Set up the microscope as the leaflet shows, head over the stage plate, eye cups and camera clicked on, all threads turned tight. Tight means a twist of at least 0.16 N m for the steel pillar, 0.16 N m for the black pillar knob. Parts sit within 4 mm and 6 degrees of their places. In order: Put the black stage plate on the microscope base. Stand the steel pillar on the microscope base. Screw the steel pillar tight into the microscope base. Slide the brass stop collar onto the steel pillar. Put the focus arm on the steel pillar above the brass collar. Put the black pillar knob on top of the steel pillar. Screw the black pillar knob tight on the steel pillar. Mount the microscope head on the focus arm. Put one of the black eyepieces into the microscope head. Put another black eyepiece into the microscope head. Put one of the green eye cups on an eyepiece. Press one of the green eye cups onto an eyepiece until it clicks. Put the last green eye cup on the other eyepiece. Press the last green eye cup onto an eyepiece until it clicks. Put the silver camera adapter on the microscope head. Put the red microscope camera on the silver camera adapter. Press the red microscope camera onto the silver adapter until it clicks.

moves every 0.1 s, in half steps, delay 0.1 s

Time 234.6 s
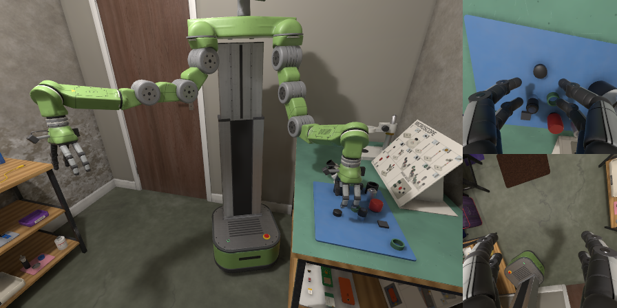C525 R348588425504599486413511549126t518426647i518574647m482574647r482426647e406532482 L598627420507600500517499599057t518536647i518463646m482464647r482536646e573577493

hold
hold
L502498501
hold
L503500502
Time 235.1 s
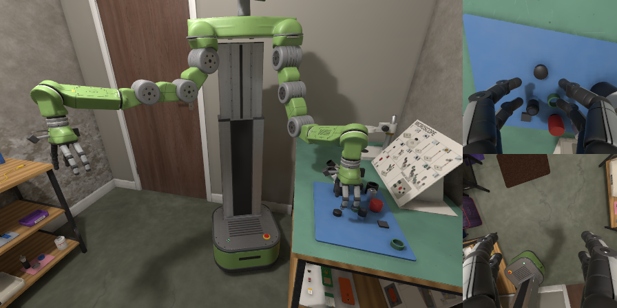C525 R348588425504599486413511549126t518426647i518574647m482574647r482426647e406532482 L598628420507600499517500599057t518536647i518463646m482464647r482536646e573577494

L506500502
hold
hold
hold
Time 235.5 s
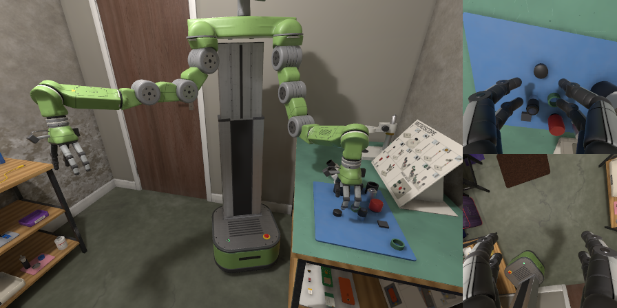C525 R348588425504599486413511549126t518426647i518574647m482574647r482426647e406532482 L599628420507600499517500599057t518536647i518463646m482464647r482536646e573577494

L502520504500502500500t500495500i500505500m500504500r500496500
L501540506t500491499i500512498m500512498r500488498
L501550506t500498500i500502500m500502500r500498500
L503544502499500502500t500495499i500506499m500506499r500494499
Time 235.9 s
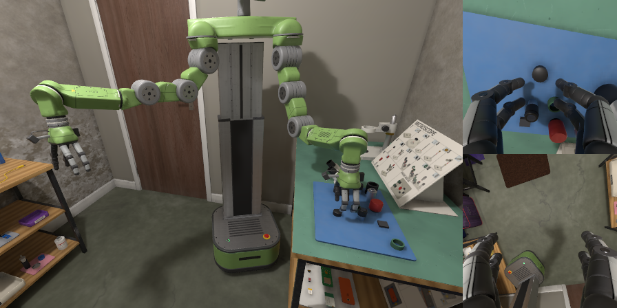C525 R348588425504599486413511549126t518426647i518574647m482574647r482426647e406532482 L599632420507600499518500598048t518532646i518468646m482469646r482532646e573578494

L503538502t500501500i500498501m500497501r500503501
L503530502
L502520504i500497501
L501510503
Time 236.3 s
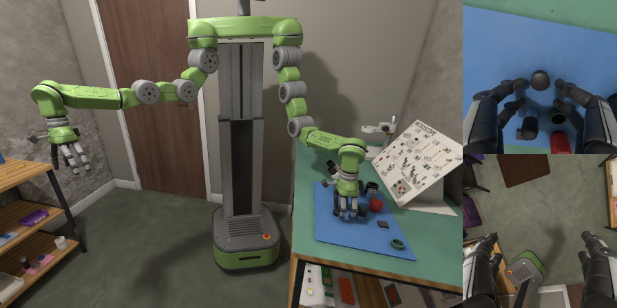C525 R348588425504599486413511549126t518426647i518574647m482574647r482426647e406532482 L599641420506600499518500598045t518531646i518470646m482469647r482531646e573578495

L501504503
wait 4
L501502503
hold
hold
Lt500495500i500505500m500506500r500495500
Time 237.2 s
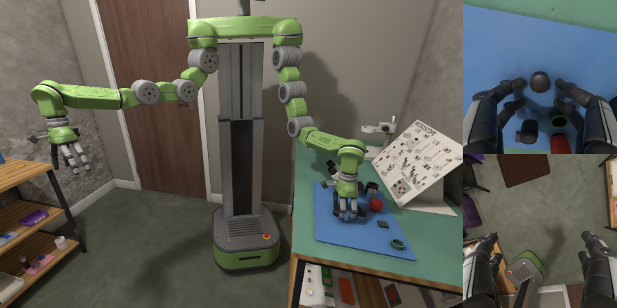C525 R348588425504599486413511549126t518426647i518574647m482574647r482426647e406532482 L599642420506600498518500598046t518531646i518469646m482469647r482532646e573578495

L501500503t500490500i500511500m500511500r500489500
Lt500489500i500512500m500512500r500488500
Lt500494500i500512500m500505500r500490500
Lt500496500i500505500m500505500r500495500
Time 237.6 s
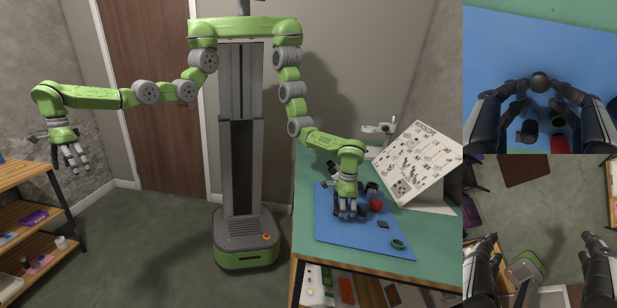C525 R348588425504599486413511549126t518426647i518574647m482574647r482426647e406532482 L599641420506600498518500598030t518521646i518476647m482479647r482521647e573578495

Lt500494498i500510497m500509497r500492497
Lt500481492i500528487m500527487r500476488
Lt500471485i500543476m500538477r500464478
Lt500473486i500540478m500528483r500473483
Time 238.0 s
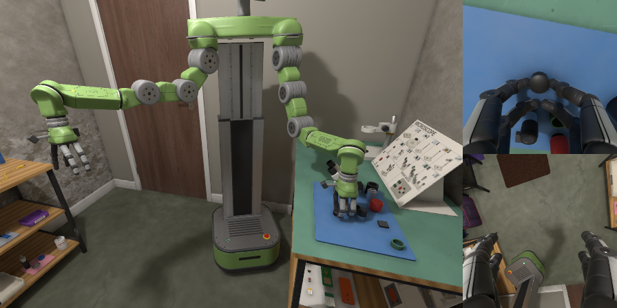C525 R348588425504599486413511549126t518426647i518574647m482574647r482426647e406532482 L599642420506600499518500598025t518519646i518478646m482495641r482506641e573578495

L502496501t500473487i500538480m500521488r500478488
L507480497t500475489i500537482m500519490r500480490
L513460492502500501500t500476489i500536483r500481490
L528440480502500504500t500477490i500535484m500518490r500482490
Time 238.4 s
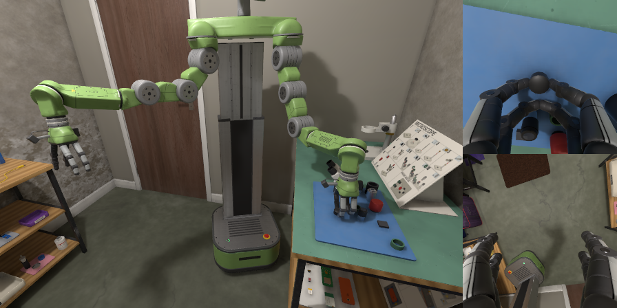C525 R348588425504599486413511549126t518426647i518574647m482574647r482426647e406532482 L599640420506600499518500598024t518519645i518478646m482495641r482505641e573578495

L544432472502500504500t500478491i500533485m500517491r500483491
L562432477501496506500t500479491i500532486m500516492r500484492
L574442495500490507500i500531486m500515492r500485492
L586452527493480503500t500480492i500530487m500514493r500486493
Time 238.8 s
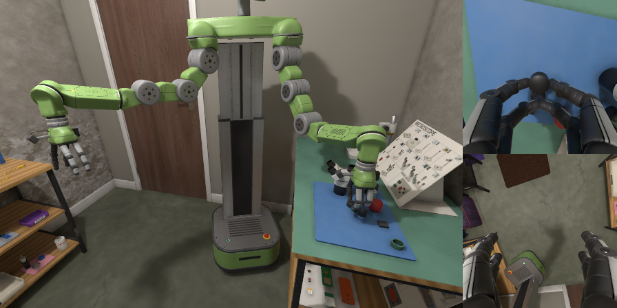C525 R348588425504599486413511549126t518426647i518574647m482574647r482426647e406532482 L609626415503600500516499599025t518519646i518478646m482495642r482506642e579572488

L595458556488472497500t500481492i500529488m500513493r500487493
L598462579483466493500t500482493i500528489m500512494r500488494
L597460586481464489500i500527489m500511494r500489494
L593462590480460486500m500511495r500489495
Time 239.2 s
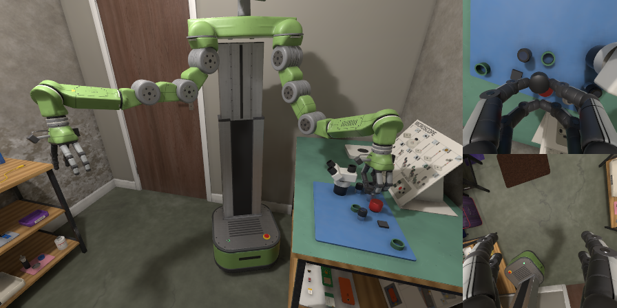C525 R348588425504599486413511549126t518426647i518574647m482574647r482426647e406532482 L629617426506599491496509599025t518519646i518478646m482495642r482506642e586574494

L592462589479456485500t500483493i500526490m500510495r500490495
L589462590477452484500
L586460590478450483500
L584460594479446485500
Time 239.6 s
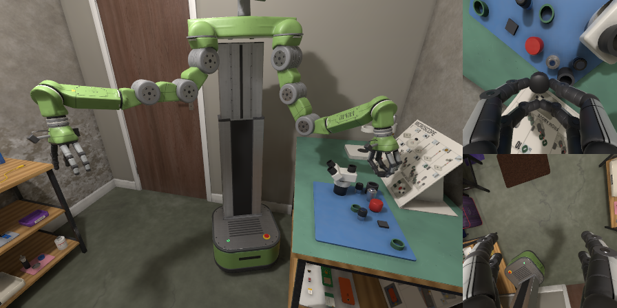C525 R348588425504599486413511549126t518426647i518574647m482574647r482426647e406532482 L648609444521595479467527590025t518519646i518478646m482495642r482506642e587580507

L583458595479442485500
L580458596477436487500t500483494i500525491
L579458597478432490500
L577458596481428496500
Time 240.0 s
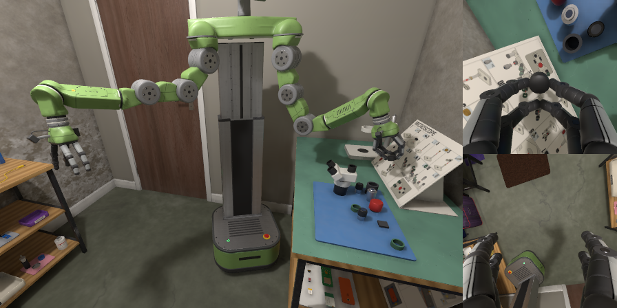C525 R348588425504599486413511549126t518426647i518574647m482574647r482426647e406532482 L665600463539589477437544563025t518519646i518478646m482495642r482506642e586583517

L574458597484424501500t500484494i500524491m500508496r500491496
L570460596488422507500t500485494i500523492m500507497r500493497
L565462596491422513500t500486494i500521492m500506497r500494497
L562466591495426518500t500486495i500520493m500505498r500495498
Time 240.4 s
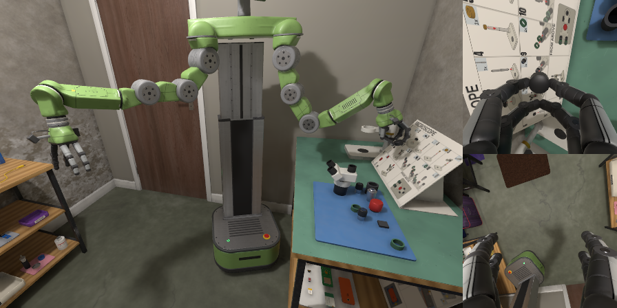C525 R348588425504599486413511549126t518426647i518574647m482574647r482426647e406532482 L680592483546588491413547517025t518519646i518478647m482495642r482506642e593580519

L558470586500430522500t500487495
L554472581504436522500
L552472579507442524500m500505498r500495498
L555470579510450528500i500519494
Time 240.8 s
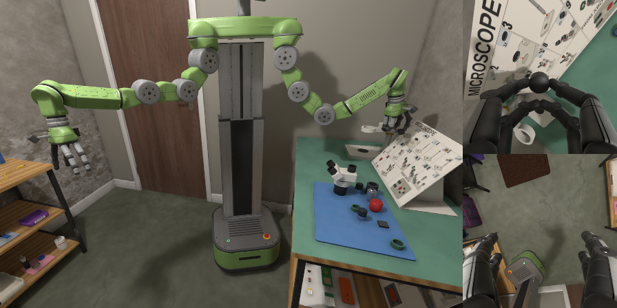C525 R348588425504599486413511549126t518426647i518574647m482574647r482426647e406532482 L691586501532594510410534473026t518519646i518478647m482494642r482507642e609571518

L557468580511456530500
L561460588509466530500
L563452596504476529500
L554446598493492524500
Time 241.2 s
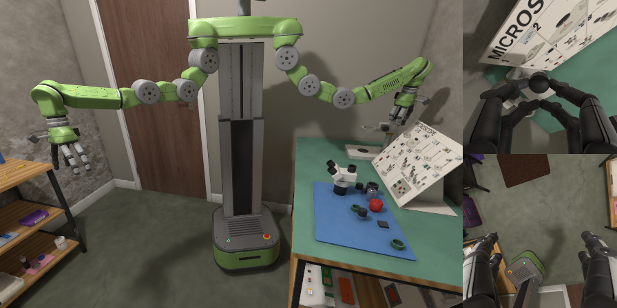C525 R348588425504599486413511549126t518426647i518574647m482574647r482426647e406532482 L703579519506597522416517449026t518519646i518478647m482494642r482507643e627551520

L542444591481506516500t500488496m500504498r500496498
L527452577477512506500
L516460557478512500500i500518494
L505478532486508500500
